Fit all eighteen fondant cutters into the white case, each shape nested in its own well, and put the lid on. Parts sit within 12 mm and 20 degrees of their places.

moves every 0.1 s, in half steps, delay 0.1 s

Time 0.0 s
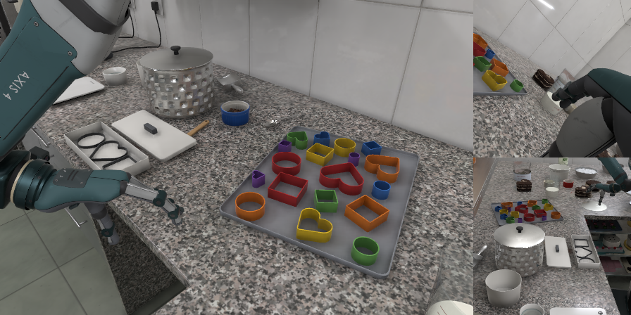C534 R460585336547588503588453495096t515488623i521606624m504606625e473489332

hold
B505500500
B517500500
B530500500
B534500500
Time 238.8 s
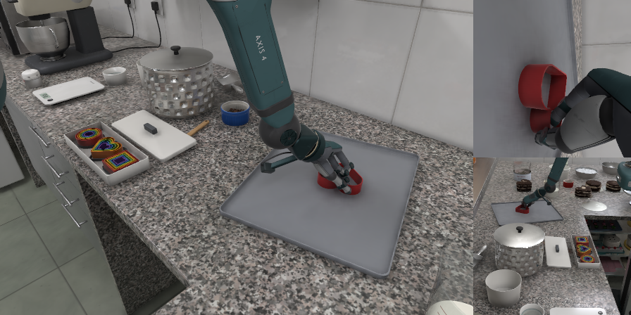C534 R555615392555577469549500587000t515539625i517554626m506544574e480491369

hold
Rm500500497
R500500500501502502500m500500497
R504500500511514515500
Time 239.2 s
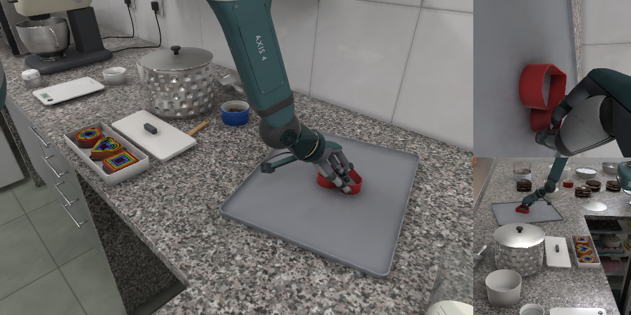C534 R555615392555577469549500587000t515539624i517553626m506544571e480491369

R508498499520526528500
R508498499524534533500
R508498499526538532500
R505498498527540530500
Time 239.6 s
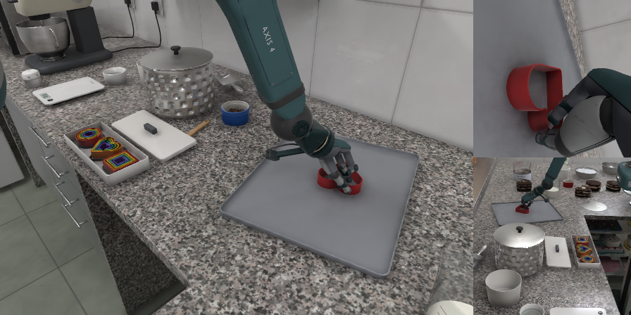C534 R555615392537588471562499578000t515539624i517553626m506544569e481489368

R505498498527542525500
R506498495530544522500
R506500495529546520500t502504499i500497499m500500499
R504500494529546515500
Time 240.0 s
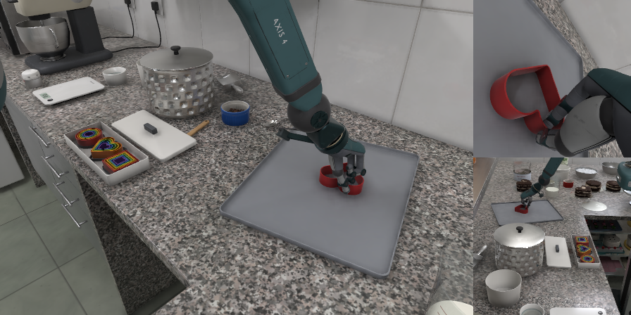C534 R556615392512598483583500555000t514539624i517553626m506544569e481489366

R502500495530546513500
R502500495531546510500
R501500493532546507500
R500500491533546505500
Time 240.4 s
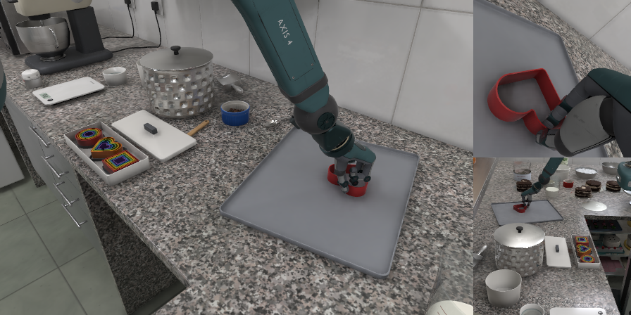C534 R556615392499600504597500524000t515539624i517553625m506544568e482490365

R499502492534544502500
R499502492535544500500
R497502493536542497500
R497504493538540492500
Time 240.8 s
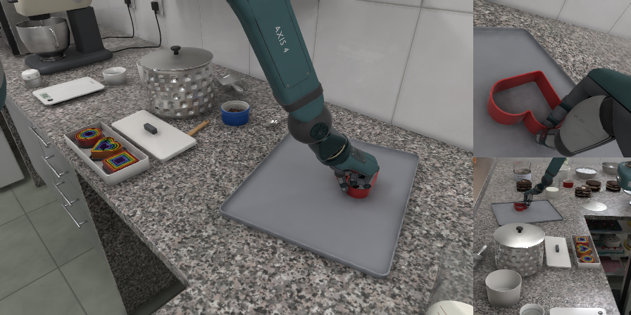C534 R556615391502596529600500491000t515539624i517553626m506544568e482490363

R495506494539538489500
R493506494540534486500
R495504494535528486500
R498502496511510495500
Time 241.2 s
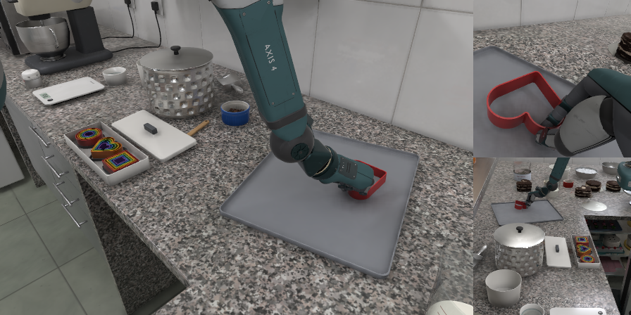C534 R556615391520583551593500464000t515539624i517553626m506544568e483493362

R503498501487492506500
R503496503484488507500
R501496502t501503499i500498499
Rt500501500i500499500
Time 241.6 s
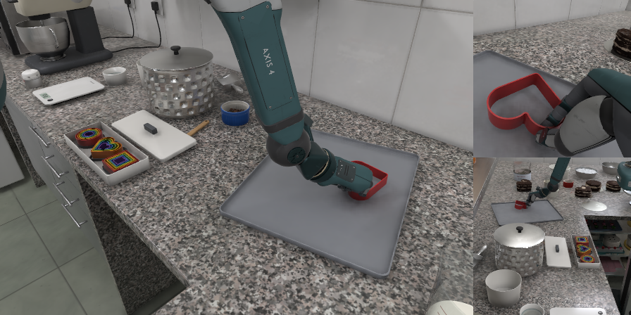C534 R556615391520583552593500464000t515539624i517553626m506544568e483492362

Rt500499500i500501500
Rt500496500i500503500
Rt500494500i499505500
Rt500493500i499508500m500500502
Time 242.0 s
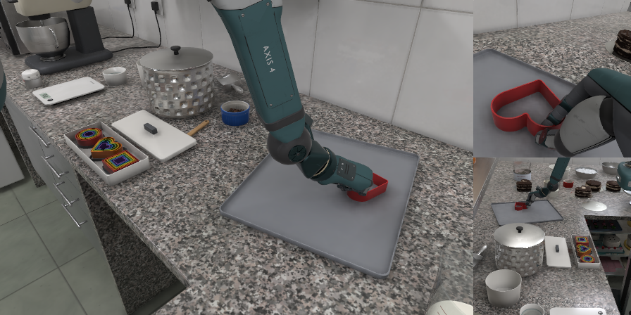C534 R555615391519584551593500464000t515538624i516554626m506544568e483492362

Rt500496500
Rm500500502
Rm500500502
Rm500500502
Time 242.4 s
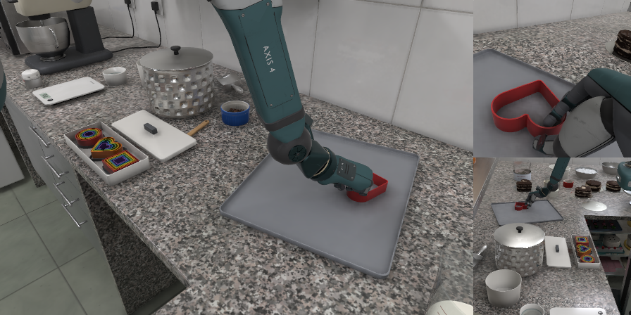C534 R556615391519584551593500464005t515532624i516562626m507544571e483492362

Rm500500502
Rm500500502
Rm500500502
R500494500
R500470500
R502448499497498499500
